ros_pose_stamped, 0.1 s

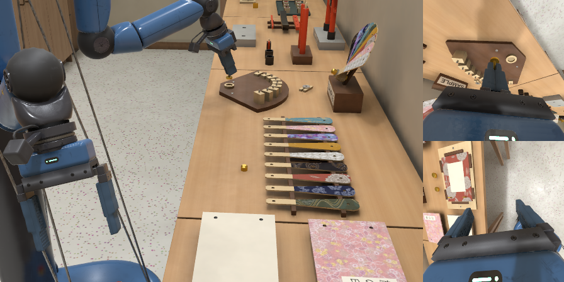R 354 -472 992, 31 -28 -91, -92 -31 -22, 94. L 370 464 913, 29 25 -93, -66 75 0, 4. Base. Camera 679 -992 1435, -22 86 -46, 97 25 0
right_pose: {position: {x: 0.3544, y: -0.4725, z: 0.9922}, orientation: {x: 0.781, y: -0.586, z: 0.214, w: 0.021}}
right_gripper: {position: 0.0940}
left_pose: {position: {x: 0.3696, y: 0.4641, z: 0.9131}, orientation: {x: -0.348, y: 0.918, z: 0.066, w: 0.181}}
left_gripper: {position: 0.0045}
base: {forward: 0.0000, left: 0.0000, turn_left: 0.000}

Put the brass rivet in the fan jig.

right_pose: {position: {x: 0.3544, y: -0.4724, z: 0.9922}, orientation: {x: 0.781, y: -0.587, z: 0.214, w: 0.021}}
left_pose: {position: {x: 0.3613, y: 0.5070, z: 0.8978}, orientation: {x: -0.391, y: 0.900, z: 0.079, w: 0.179}}
left_gripper: {position: 0.0000}
base: {forward: 0.0002, left: -0.0002, turn_left: 0.000}
